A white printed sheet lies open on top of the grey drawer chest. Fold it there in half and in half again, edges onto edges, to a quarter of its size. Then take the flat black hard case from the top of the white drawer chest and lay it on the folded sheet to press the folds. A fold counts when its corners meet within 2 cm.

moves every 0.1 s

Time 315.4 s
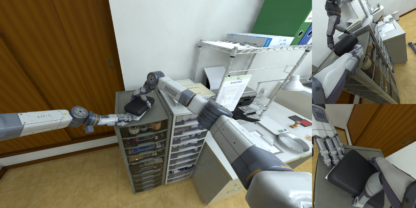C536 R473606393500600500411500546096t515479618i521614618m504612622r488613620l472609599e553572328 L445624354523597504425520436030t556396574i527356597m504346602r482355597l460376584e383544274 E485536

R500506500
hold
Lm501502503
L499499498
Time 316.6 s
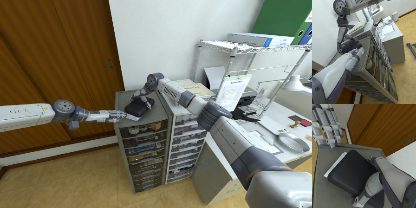C536 R473609393500600500411500546096t515479618i521614618m504612622r488613620l472609599e553573328 L438610346522597503425519436030t556396574i527356597m504347602r482355597l460376584e378534265 E485536

R500504499 L474476475e477496465
R500504499 L473480473e475505462
R499503500 L473482473e477507462
L476485477e483506468
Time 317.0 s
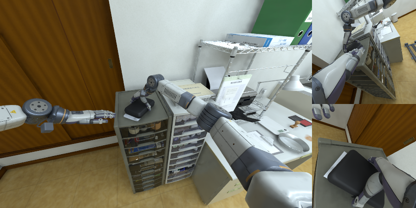C536 R473610393500600500411500546096t515479618i521614618m504612622r488613620l472609599e553574328 L427602335523597503425519436030t556396574i527356597m504347602r482355597l460376584e369534251 E485536

R500501500r502489503l500495503 L482488483e488504475
L490494490e493504486
hold
hold
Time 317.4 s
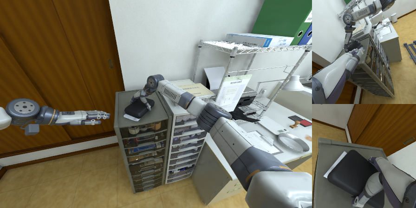C536 R473610393500600500411500546096t515479618i521614618m504612622r488612620l472608600e553574328 L423600332523597503425519436030t556396574i527356597m504347602r482355597l460376584e366536244 E485536

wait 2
R500501500
R500502500
R500503500
R501503500
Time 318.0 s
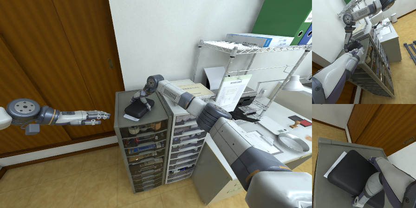C536 R473611393500600500411500546096t515479618i521614618m504612622r488612619l472608599e553574328 L423600332523597503425519436030t556396574i527356597m504347602r482355597l460376584e366536244 E485536

hold
Rr501488503l501494503
R501501501
hold
R500500500r501487504
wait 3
R500501500t497512504i501496502m500494501r500494502l501498502
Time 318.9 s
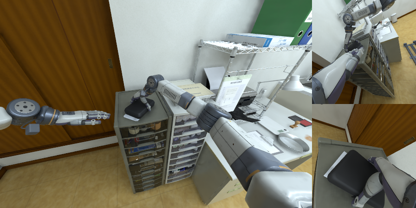C536 R473611393500600500411500546096t516479618i521614618m504612622r488612619l472608599e553574328 L423600332523597503425519436030t556396574i527356597m504347602r482355597l460376584e366536244 E485536

Rt499500500i500500501m500500501r500499500l500501500
Rt501498499i500502499m500502499r500502499l500502499
Rt502496498i500503497m500504497r500504497l500502498
Rt500493495i500509491m500512490r500515489l500510491
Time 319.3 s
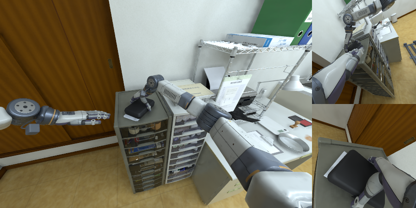C536 R473611393500600500411500546096t518475616i521618616m504615620r488616617l472610598e553574328 L423600332522597503425519436030t556396574i527356597m504347602r482355597l460376584e366536244 E485536

Rt498491492i500512490m500512490r500513489l499512489
Rt497493493i500507496m500508494r500507494l499510490
Rt496497495i500500501r500501498l499505495
R500496501i500497503
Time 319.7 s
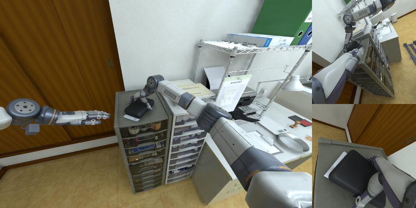C536 R473611393500600500411500546096t514466608i521626611m504626612r488626609l471621589e553575328 L423600332522597503425519436030t556396574i527356597m504347602r482355597l460376584e366536244 E485536

R500487501l500501499
R500474500t499501501
R500463499t501502503
R506456495500503500500t502502503
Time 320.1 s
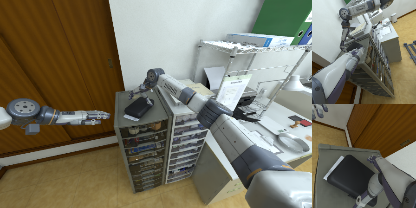C536 R473600393500600500411500546096t513468610i521624611m504625612r488626608l471621588e553570328 L423600332523597503425519436030t556396574i527356597m504347602r482355597l460376584e366536244 E485536

R516455488500507500500t502501502e523480502
R528461480500512500500
R538470473499516500500
R543478469499518500500
